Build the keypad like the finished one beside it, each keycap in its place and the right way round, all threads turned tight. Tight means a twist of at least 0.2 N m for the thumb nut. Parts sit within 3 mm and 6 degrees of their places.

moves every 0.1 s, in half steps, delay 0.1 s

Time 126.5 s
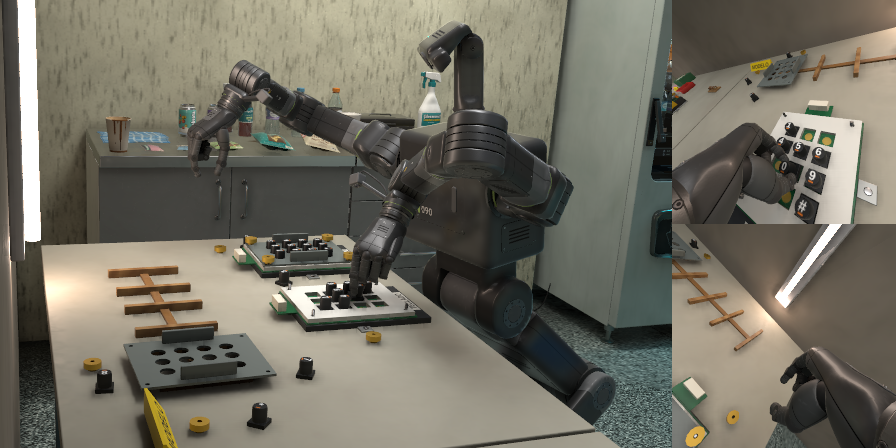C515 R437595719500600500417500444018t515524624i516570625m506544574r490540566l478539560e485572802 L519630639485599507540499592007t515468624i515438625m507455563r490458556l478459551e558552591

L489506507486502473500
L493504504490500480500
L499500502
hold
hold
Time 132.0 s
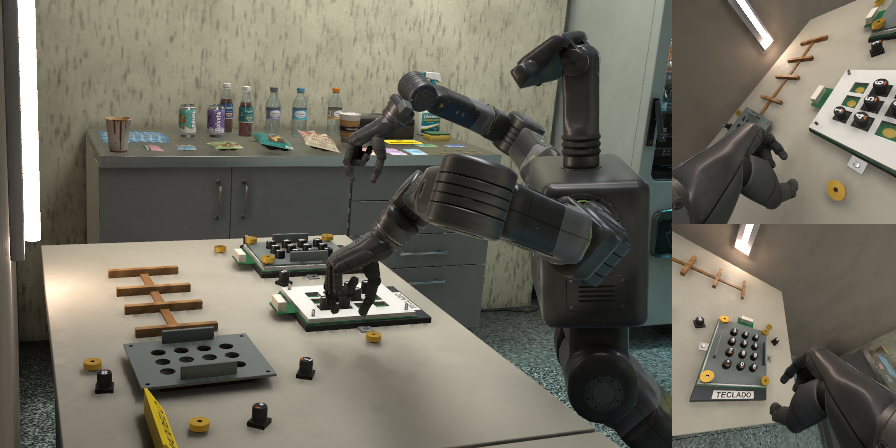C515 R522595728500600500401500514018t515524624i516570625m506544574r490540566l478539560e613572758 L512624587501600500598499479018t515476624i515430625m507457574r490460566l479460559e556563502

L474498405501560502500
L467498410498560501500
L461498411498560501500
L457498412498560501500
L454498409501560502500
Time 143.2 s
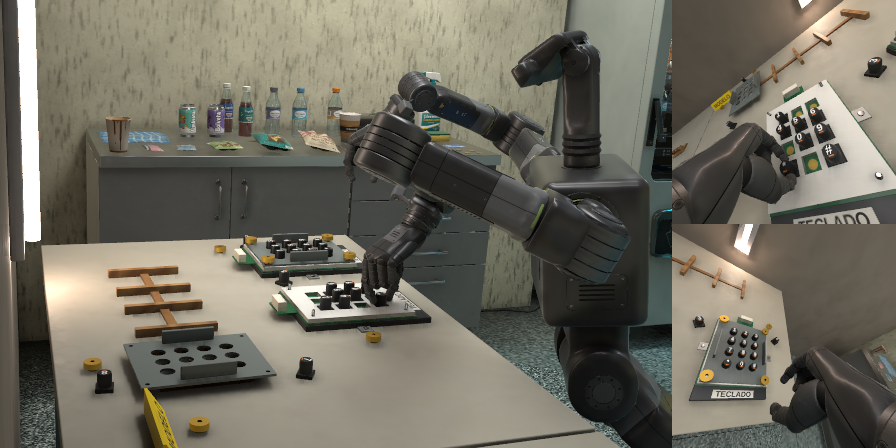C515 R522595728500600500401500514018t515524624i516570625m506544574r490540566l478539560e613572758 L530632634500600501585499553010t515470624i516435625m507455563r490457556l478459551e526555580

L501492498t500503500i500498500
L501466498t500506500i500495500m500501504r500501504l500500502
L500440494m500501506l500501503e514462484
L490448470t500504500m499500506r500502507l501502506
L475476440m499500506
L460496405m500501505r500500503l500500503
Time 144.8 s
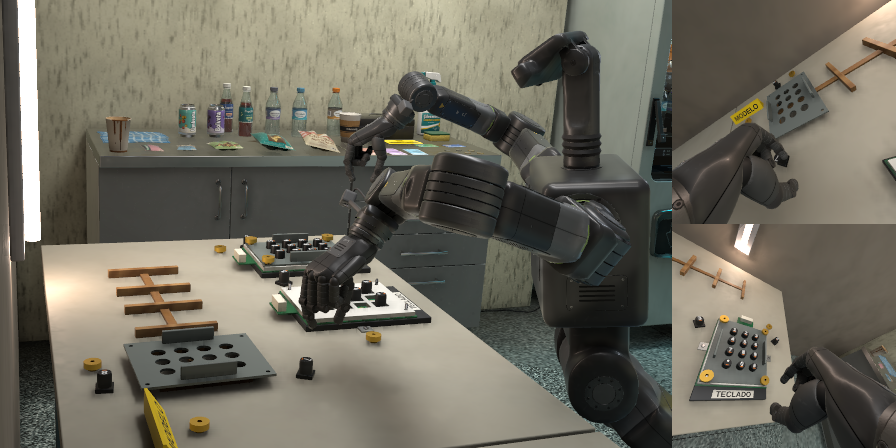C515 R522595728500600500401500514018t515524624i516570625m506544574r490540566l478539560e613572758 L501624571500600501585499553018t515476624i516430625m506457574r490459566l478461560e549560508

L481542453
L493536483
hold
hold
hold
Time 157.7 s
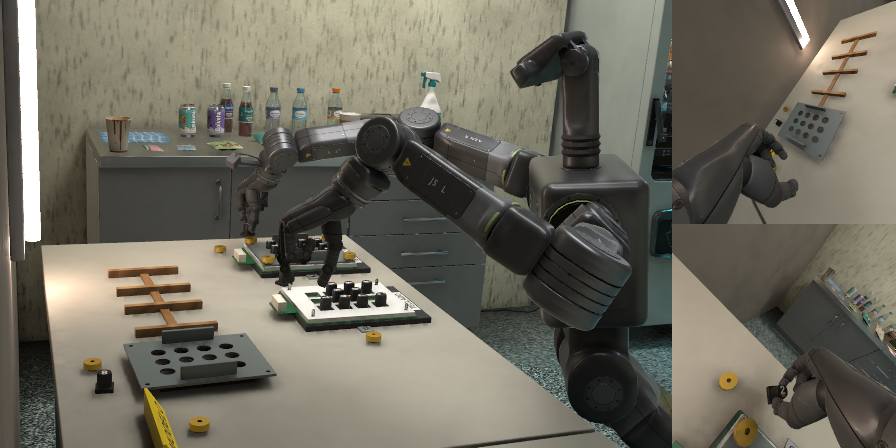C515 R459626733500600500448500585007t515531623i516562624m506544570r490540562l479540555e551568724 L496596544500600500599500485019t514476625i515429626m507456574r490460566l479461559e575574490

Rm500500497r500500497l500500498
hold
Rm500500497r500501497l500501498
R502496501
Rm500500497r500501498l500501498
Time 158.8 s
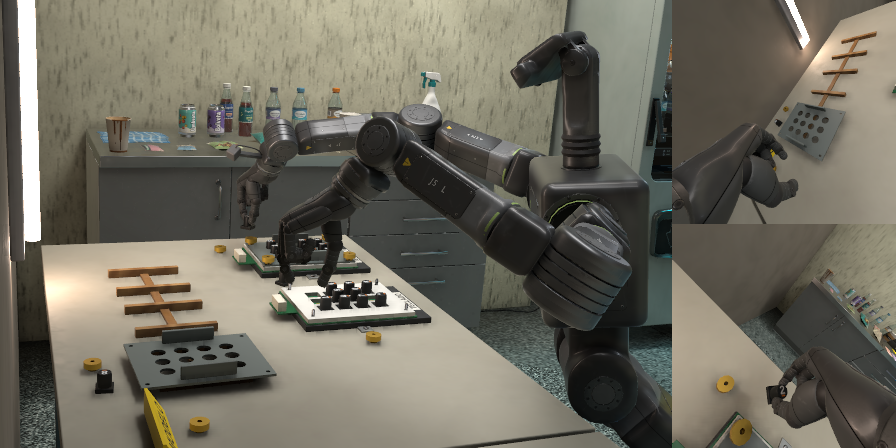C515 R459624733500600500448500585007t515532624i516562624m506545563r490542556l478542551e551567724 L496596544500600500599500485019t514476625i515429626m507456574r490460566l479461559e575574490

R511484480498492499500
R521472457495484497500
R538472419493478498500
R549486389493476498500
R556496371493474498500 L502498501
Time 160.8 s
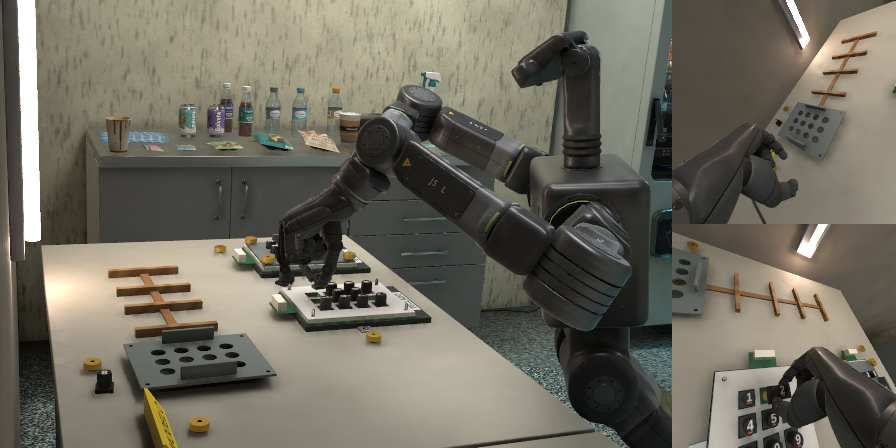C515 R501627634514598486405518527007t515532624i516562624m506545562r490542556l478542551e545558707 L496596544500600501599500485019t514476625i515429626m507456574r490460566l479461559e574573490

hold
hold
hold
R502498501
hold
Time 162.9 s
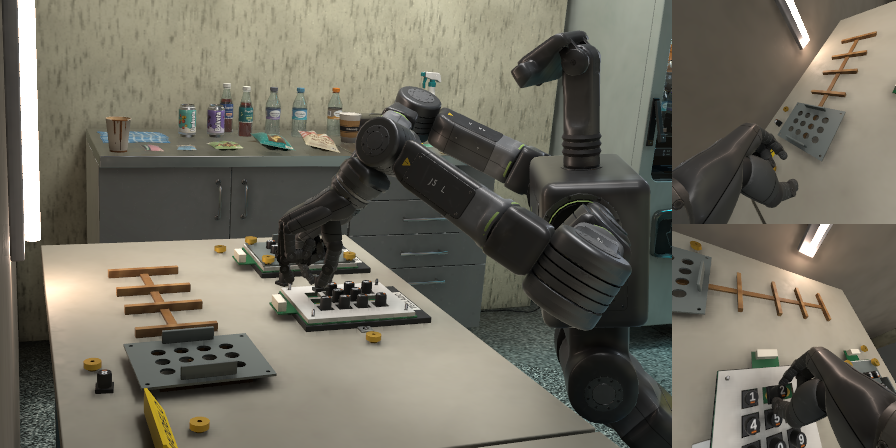C515 R501625634514598485405518527007t515532624i516562624m506545562r490542556l478542551e546557708 L496596544500600501599500485019t514476625i515429626m507456574r490460566l479461559e574573490

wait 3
R500506500505500495500
R499510498509500489500
R497514497513500488500
R499510496511500489500
R501506498
hold
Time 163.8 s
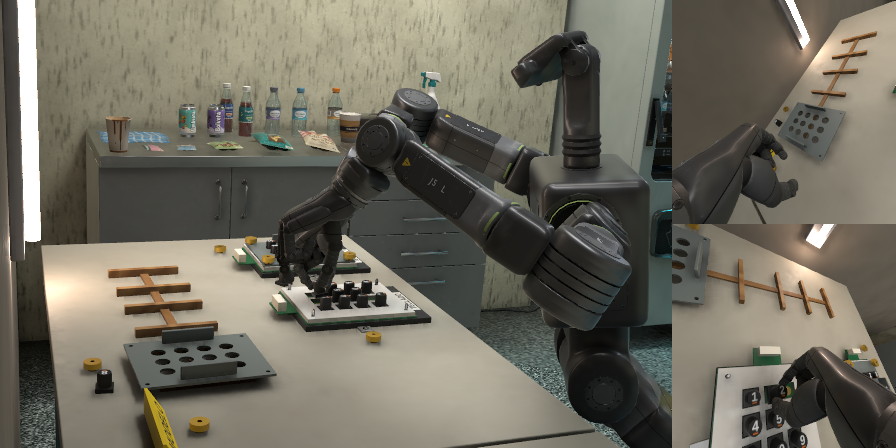C515 R500628633523597493407524528007t515532624i516562624m506545562r490542556l478542551e543558702 L496596544500600501599500485019t514476625i515429626m507456574r490460566l479461559e574573490

hold
hold
R501498502502500499500
hold
hold
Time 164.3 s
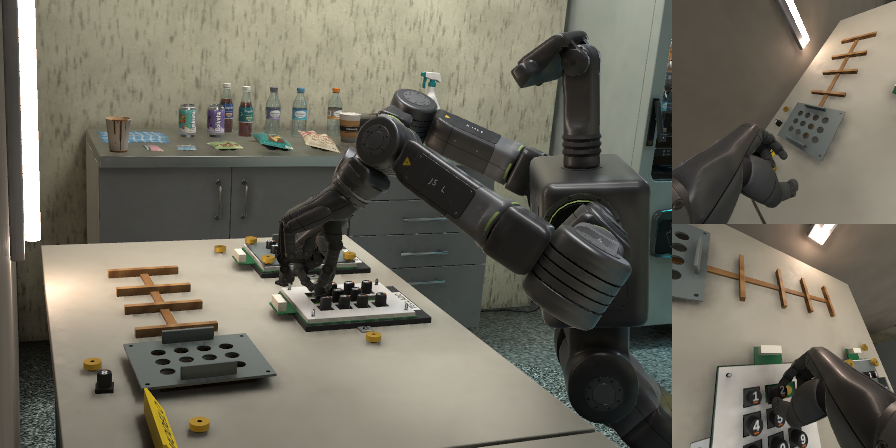C515 R500628633523597494407524529007t515532624i516562624m506545562r490542556l478542551e543558701 L496596544500600500599500485019t514476625i515429626m507456574r490460566l479461559e574573490

hold
hold
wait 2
R502504501
R502510501498502501500t502512497i501489497r500501500
R501508504
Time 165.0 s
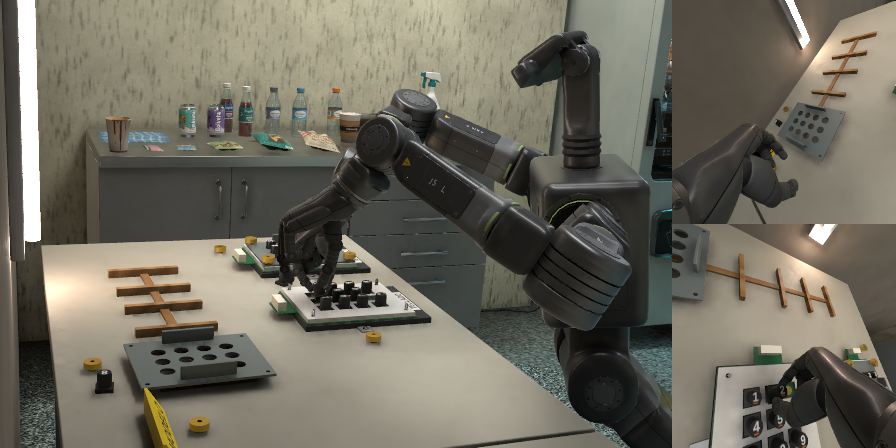C515 R500629633523597494407524529007t515532624i516562625m506545562r490542556l478542551e543558701 L496596544500600501599500485019t514476625i515429626m507456574r490460566l479461559e574573490

R497502505501500502500
R501502502504500507500
R506504498506500515500
R514506496511500524500
R515504496512500528500
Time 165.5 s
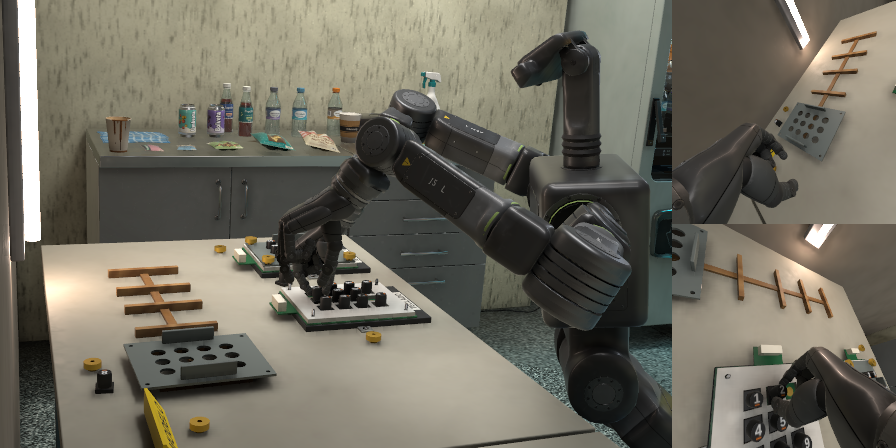C515 R501631633514599498406514530007t516532624i516563625m506545562r490543556l478542551e543557700 L496596544500600500599500485019t514476625i515429626m507456574r490460566l479461559e574573490

R512500497510500520500
hold
hold
hold
R502500501t501506498i501494498
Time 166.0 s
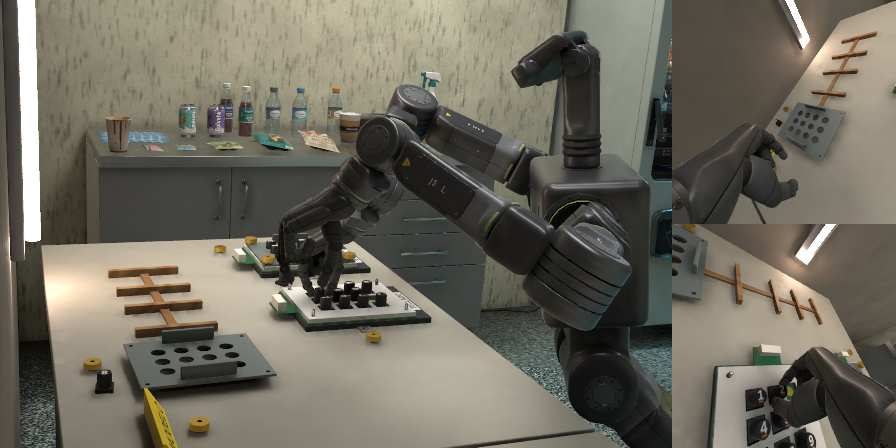C515 R501631633506600502405505530007t516532624i516563625m506545562r490543556l478542551e543555697 L496596544500600500599500485019t514476625i515429626m507456574r490460566l479461559e574573490

R502502501t500501500i500500501
Rt500499500i500501500
Rt500498500i500501500
Rt500498500i500502499
R502492501t500497500i500503500
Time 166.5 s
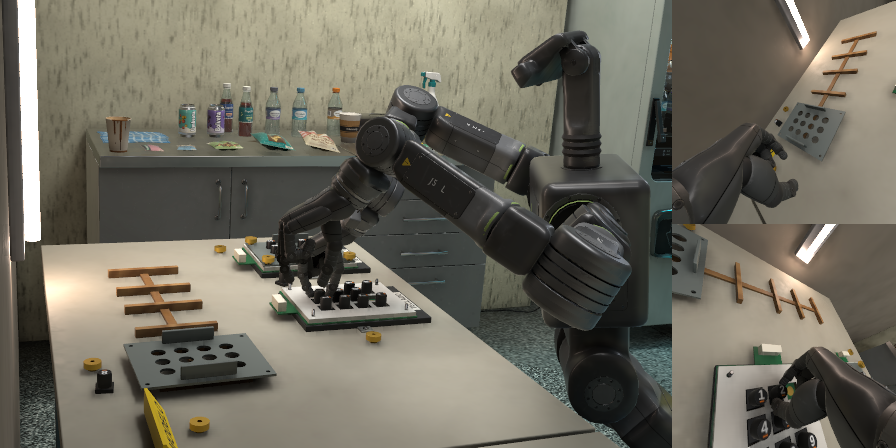C515 R501632633506600502405505530010t515530624i516565625m506545562r490543556l478542551e542556697 L496596544500600501599500485019t514476625i515429626m507456574r490460566l479461559e574573490

R502466501t500495500i500505500m500499504r500498503l500499503
R505440503t500495500m500498507r500497504
R522448511499506502500t500496500m500499509r500498506l501498506
R544476517499514504500l500499504
R569496527500522506500m500500505l500500503e515474508
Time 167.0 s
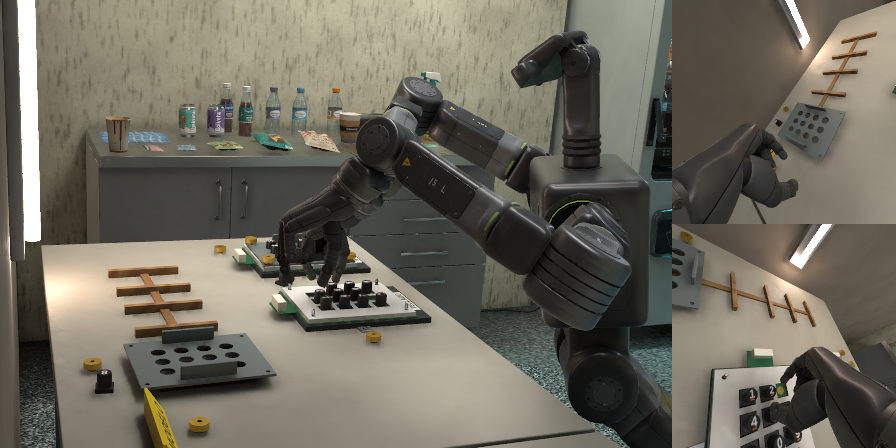C515 R505623634504600501406504534018t515524624i516570625m506543571r490540562l478540556e545551699 L496596544500600501599500485019t514476625i515429626m507456574r490460566l479461559e574573490

R581502532498526509500m500500502r500500502l500500502
R568512527498520507500m500500502r500500502
R542522518499512502500r500500502
R519518507r500500502l501500501
hold
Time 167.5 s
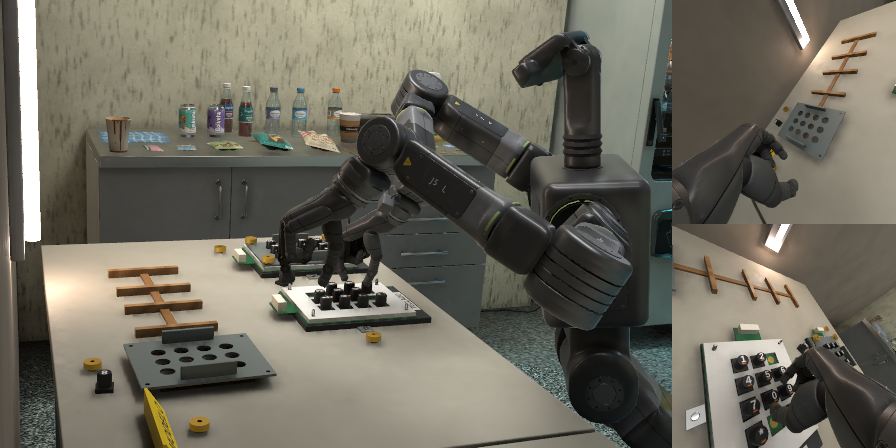C515 R518626639500600499412500547018t515524624i516570625m507543574r490540565l478540558e547548701 L496596544500600501599500485019t514476625i515429626m507456574r490460566l479461559e574573490

R502500501
Rl500499501
hold
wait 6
R502518501501500502500t500505500i499496500
R502536501t500509500i500490500
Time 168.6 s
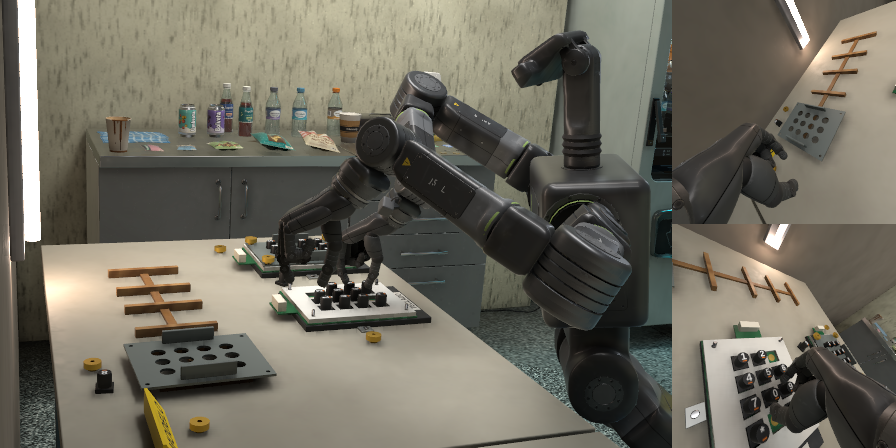C515 R518627639500600500412500547018t515524624i516570625m507543574r490540566l478539560e546549701 L496596544500600501599500485019t514476625i515429626m507456574r490460566l479461559e574573490

R504534501t500503500i500497500
R502512499i500499500
Rt501500500i500498500
Rt501507498i501491498m500500499r500500499l501501499
Rt501512497i502487496m500500497r500500497l501500497
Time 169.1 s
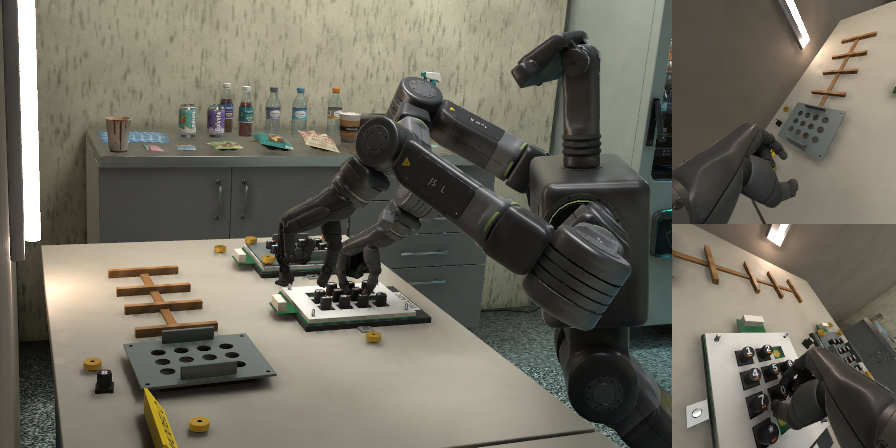C515 R518632639500600500412500547010t515529624i515564625m507543574r490540566l478539560e545551699 L496596544500600501599500485019t514476625i515429626m507456574r490460566l479461559e574573490

R501494502t500501500i500499500m499500500r500500501l501500500
R501476502t500505499i501495499m499500500r500501500l500500499
R502454501t500511497i501490497m500500497r500501498l500501498
R503442503t501513497i502487496r500500497
R502446501t502513497i502487496r500500497l501500498
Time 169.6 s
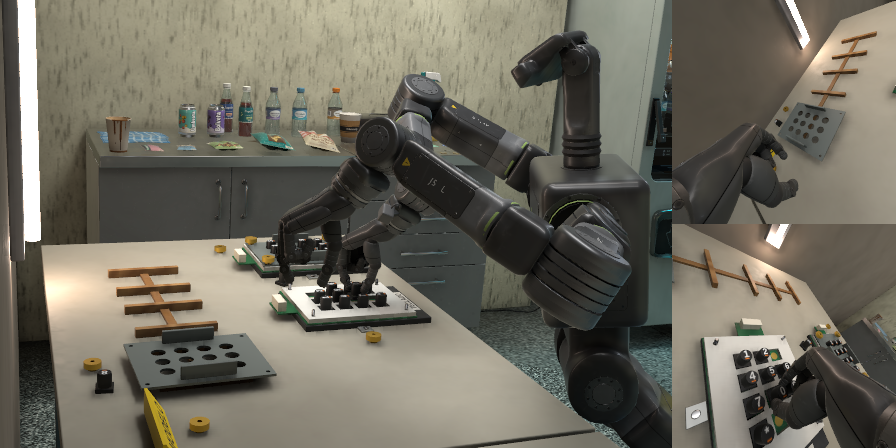C515 R518627639499600500412500547007t515530624i516562625m506544571r490541564l479540557e547548701 L496596544500600501599500485019t514476625i515429626m507456574r490460566l479461559e574573490

R502464501m500500497r500500497l501501498
Rt502513496m500500497l500501498
Rm500500497r500500497l500500498
Rm500500497l500500498
Rm500500497r500501497l500501498
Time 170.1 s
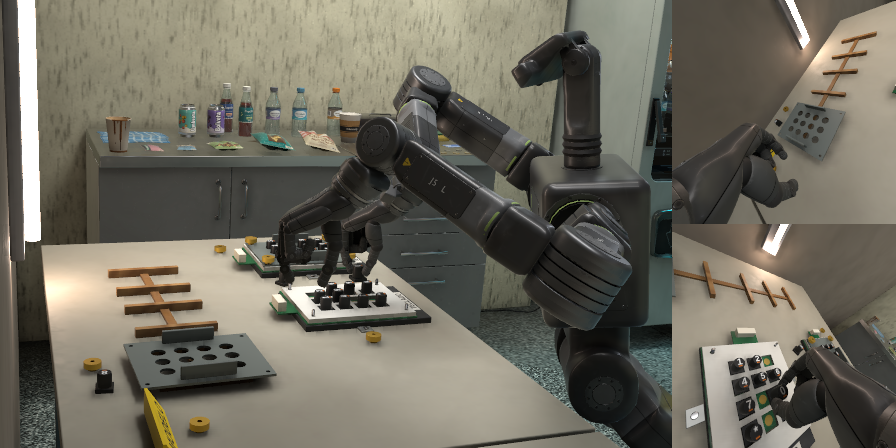C515 R518621639500600500412500547007t515531624i516562625m506544567r490541560l479540554e548546702 L496596544500600501599500485019t514476625i515429626m507456574r490460566l479461559e574573490

R517500508491506505500
R541506522472514512500m500501498r500501498l500501498
R553520527466516513500
R546540523477510508500
R525542510490504503500r499501499e493516504
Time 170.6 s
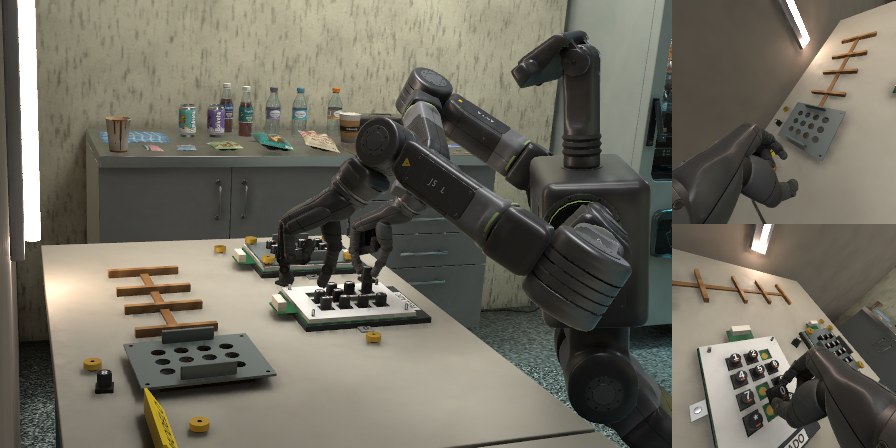C515 R525624642492598484416502554007t515531624i516562625m506545563r490542557l478542551e550549710 L496595544500600501599500485019t514476625i515429626m507456574r490460566l479461559e574573490

R511524503e495508495
hold
R502498501
hold
hold
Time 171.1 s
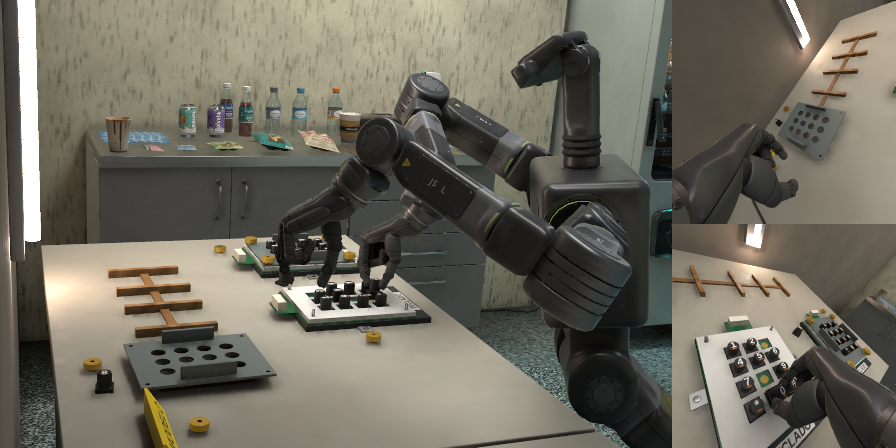C515 R527628643492598482416503555007t515531624i516562625m506545563r489542556l478542551e550550710 L496596544500600501599500485019t514476625i515429626m507456574r490460566l479461559e574573490

hold
hold
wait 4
R502506501
R502510501
R504510505
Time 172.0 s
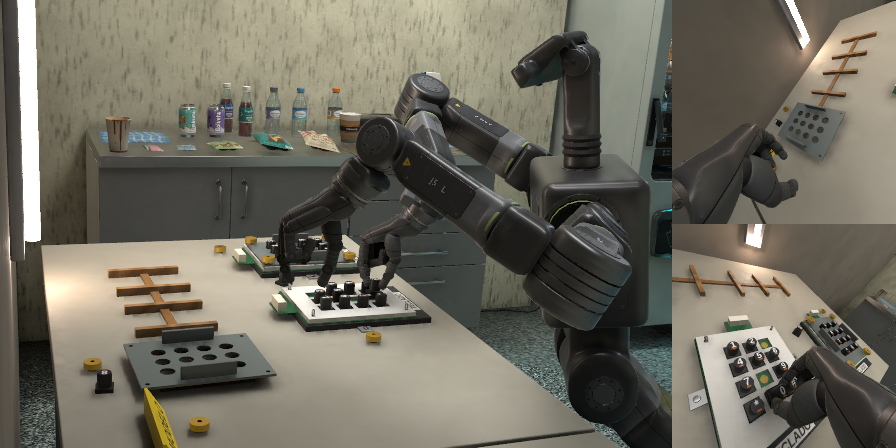C515 R527629643492598482416503555007t515531624i516562625m506545563r489542556l478542551e549551710 L496596544500600501599500485019t514476625i515429626m507456574r490460566l479461559e574573490

R504502507502500499500
R504502505508500498500
R499504498515500494500
R495506491524500489500
R495506489527500486500t503513497r500501500
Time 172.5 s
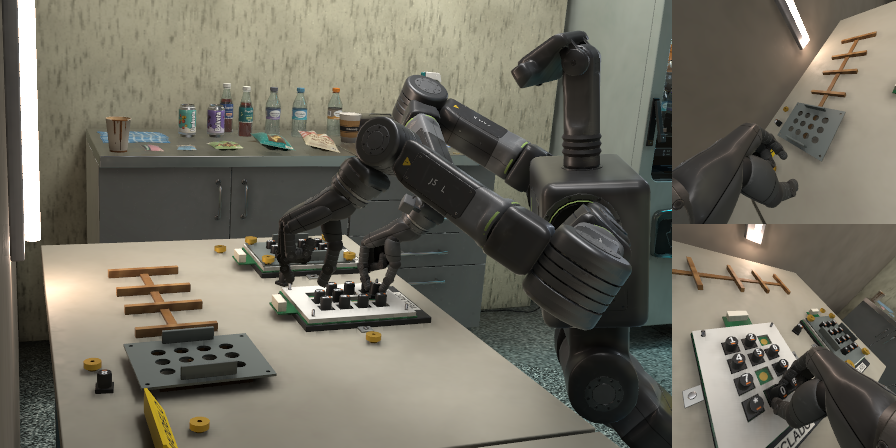C515 R527631643495599489416502555007t515531624i516562625m506545563r489542556l478542551e547550704 L496596544500600500599500485019t514476625i515429626m507456574r490460566l479461559e574573490

R498502492520500490500
hold
hold
Rt502510497i501490497
R502500501t500503499i500497499
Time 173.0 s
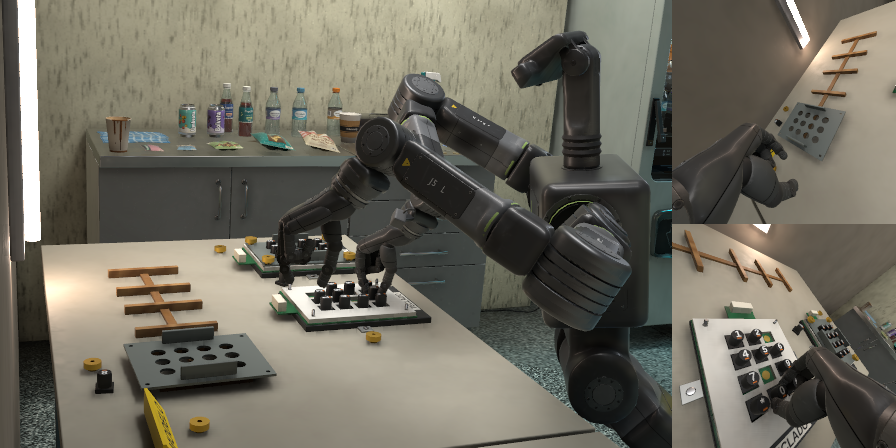C515 R527632642500600500416500555007t516531624i516562625m506545563r490543556l478542551e546550699 L496596544500600500599500485019t514476625i515429626m507456574r490460566l479461559e574573490

Rt499500500i500501500
Rt500499500i500501500
Rt500498500i500502500
R502494501t500498500i500502500
R502466501t500495500i500505500m500500502r500499501l500499501
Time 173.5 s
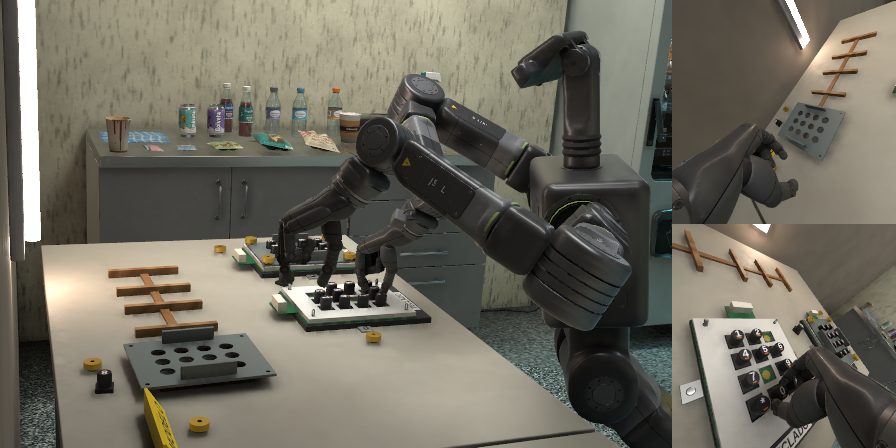C515 R527632642500600500416500555011t516529624i516564625m506545563r490543556l478542551e545550699 L496596544500600501599500485019t514476625i515429626m507456574r490460566l479461559e574573490

R497440505t500495500i500505500m500499505r500500503
R474450519500490500500m500498507r500499504l501498505
R448476537500478500500i499502500m500499507r500499503l501499504
R417496560498466501500m500500506r500497504l501498504e531516585
R396498574498458501500r500498504l501498503
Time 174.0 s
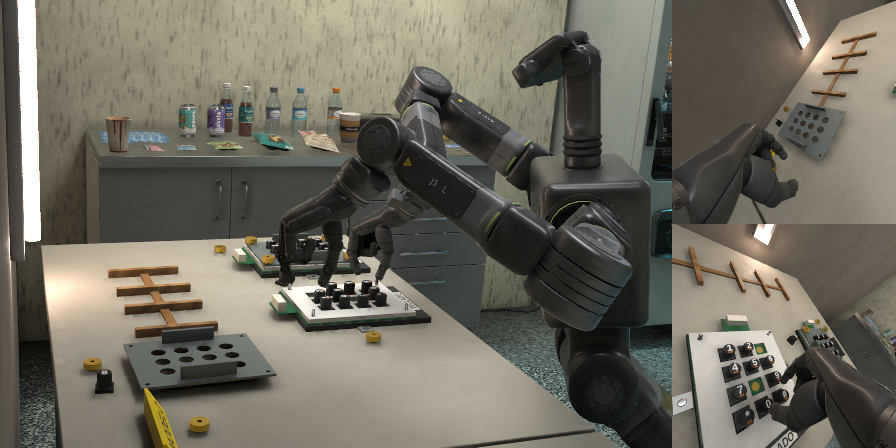C515 R520623646500600500411500546018t515524624i515570625m507543571r490542560l479540555e551548711 L496596544500600501599500485019t514476625i515429626m507456574r490460566l479461559e574573490

R387498581500454500500l501499503
R385498579501452502500r500500502
R387500579499450502500r500500502
R392506575499450502500r500500502l500501501
R422526557499466502500e507534525
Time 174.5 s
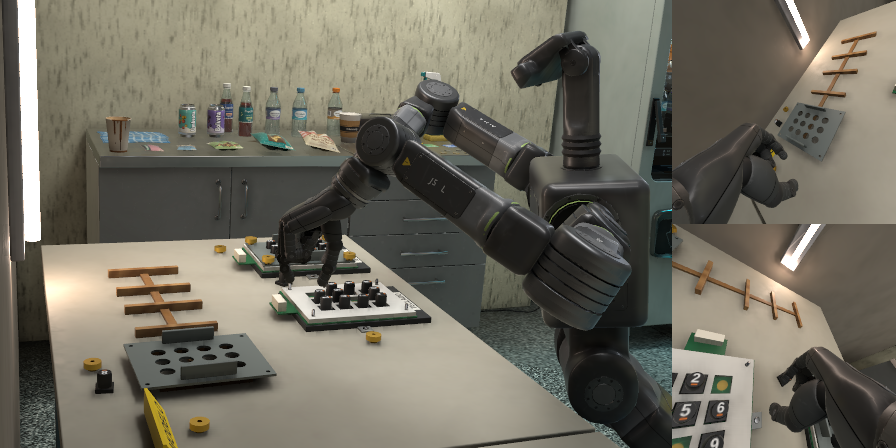C515 R492624666501600500400501508018t515523624i515570625m507543574r490540565l479538558e559558729 L496596544500600501599500485019t514476625i515429626m507456574r490460566l479461559e574573490

R457542531
R484534511
hold
hold
hold
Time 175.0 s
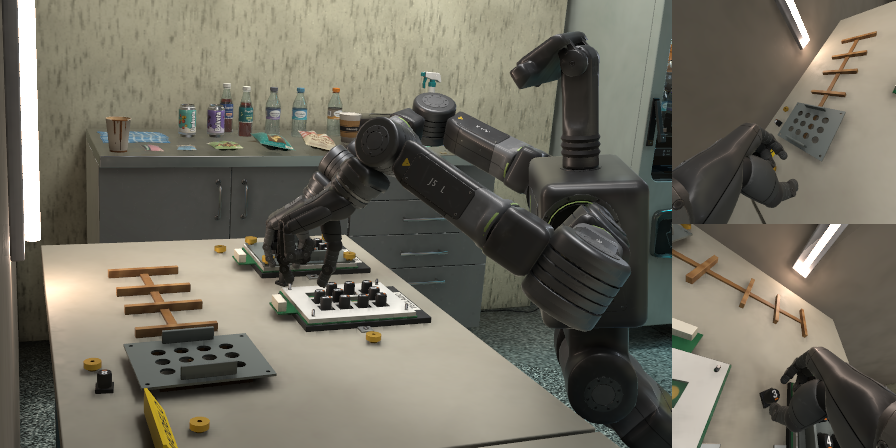C515 R483630671500600500400500497018t515523624i515570625m507543574r490540566l479539559e559561730 L496596544500600501599500485019t514476625i515429626m507456574r490460566l479461559e574574490

hold
hold
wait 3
R502510501t500505500i500495500
R502522501
R502528501500498500500t500505500i500494500
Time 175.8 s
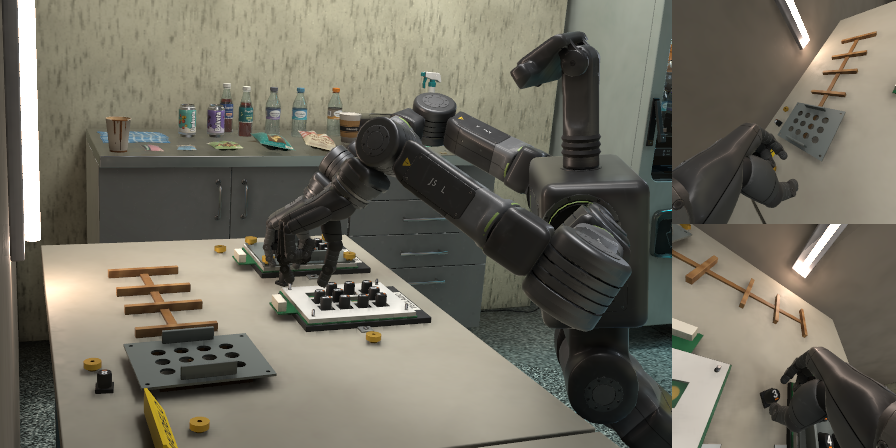C515 R483632671500600500400500497015t515526624i515568626m507543574r490540566l479539559e558563730 L496596544500600501599500485019t514476625i515429626m507456574r490460566l479461559e574574490

R502522501t499504500i500494500
R502512501t499504500
Rt500502500i500498500
Rt501505498i501494498r500500499
R502496501t501510497i502489496m500500497r500500497l500500498
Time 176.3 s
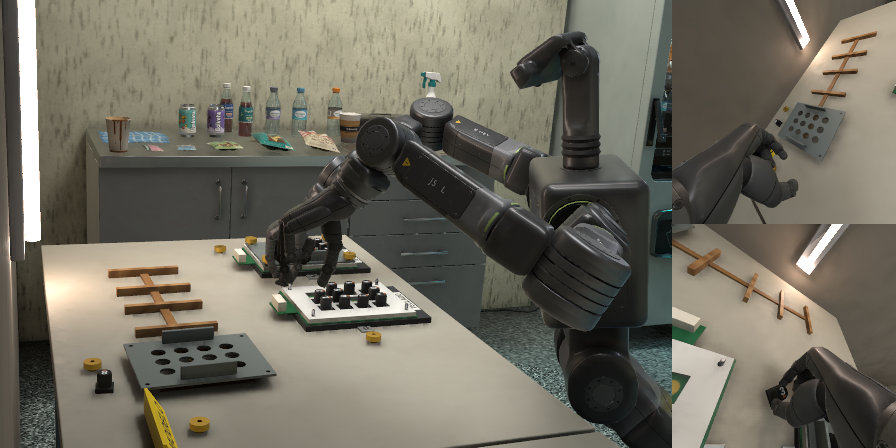C515 R483635671500600500400500496009t515530625i515563626m507543574r490540566l479539559e557564730 L496596544500600500599500485019t514476625i515429626m507456574r490460566l479461559e574574490

R501476502t501514496i502486495l501500497
R501454502m500500497r500500497
R501440502t502514496m500500497r500500497l501501497
R502446501m500500497
R503464503m500500497r500500497l500500498
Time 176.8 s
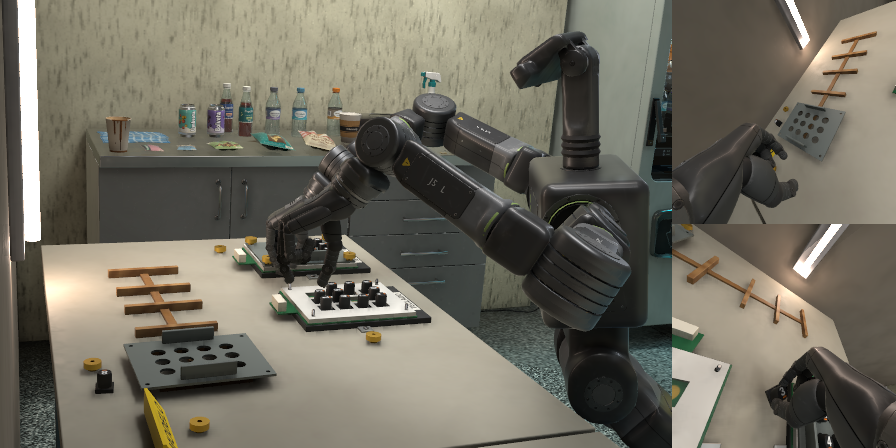C515 R483627671500600500400500496007t515530624i515561625m507544570r490540561l479540555e559560731 L496596544500600501599500485019t514476625i515429626m507456574r490460566l479461559e574574490

Rm500500497r500501497l500500498
hold
Rm500500497r500501498l500501498
hold
R508492492498508501500
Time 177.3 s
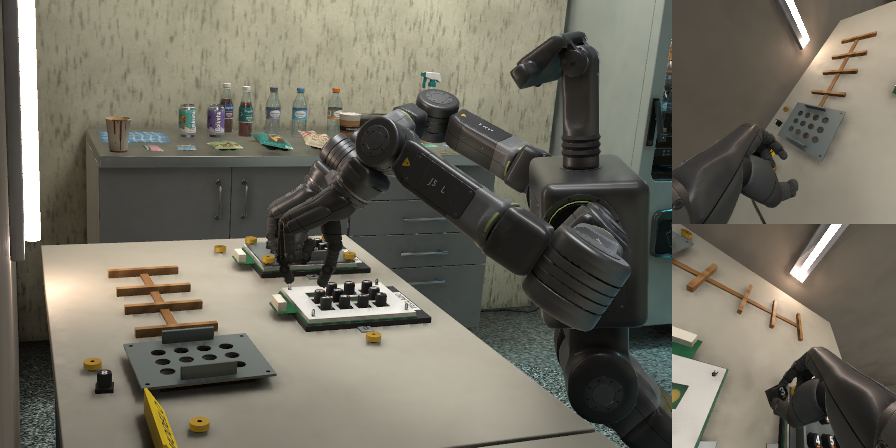C515 R483624672500600500400500497007t515531624i515561625m507544565r490541558l479541552e560559731 L496596544500600501599500485019t514476625i515429626m507456574r490460566l479461559e574574490

R516478477492522502500m500501498r500501499l500501499
R532474450488538503500
R550482416484552502500e472468450
R560496394480562503500r499501499e457468425
R563504389478566504500
